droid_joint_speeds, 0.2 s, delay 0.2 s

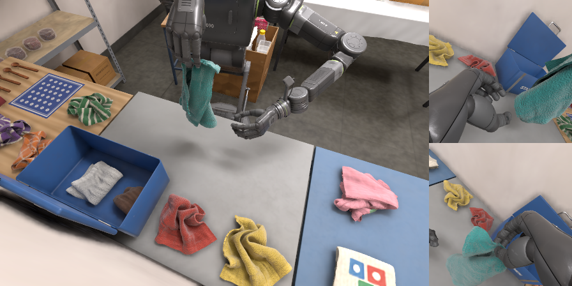R joints 137 3 -108 66 104 -74 57, 547 53 1208, 0 1 -100, 100 8 0, 1, tips 13 42 122, 21 57 125, 4 59 126, -13 52 122, -28 54 109. L joints 63 66 -73 103 145 -17 6, 518 171 966, -1 -95 -31, -100 0 0, 29, tips 15 -24 125, 21 -69 126, 4 -69 126, -13 -70 122, -28 -72 109. Torso joints 261. Base. Camera 969 207 1514, -53 -14 -84, -25 97 0

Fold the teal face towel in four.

[-0.06, 0.13, 0.10, 0.11, -0.01, 0.11, -0.29, 1.00, 0.000, 0.000, 0.000, 0.000, 0.000, 0.000, 0.000, 0.000, 0.000, 0.000, 0.000, 0.000, 0.000, 0.000, 0.000, -0.12, 0.01, 0.20, 0.01, -0.24, -0.07, 0.23, 0.67, 0.000, 0.000, 0.000, 0.000, 0.000, 0.000, 0.000, 0.000, 0.000, 0.000, 0.000, 0.000, 0.000, 0.000, 0.000, -0.002, 0.000, 0.000, 0.00]
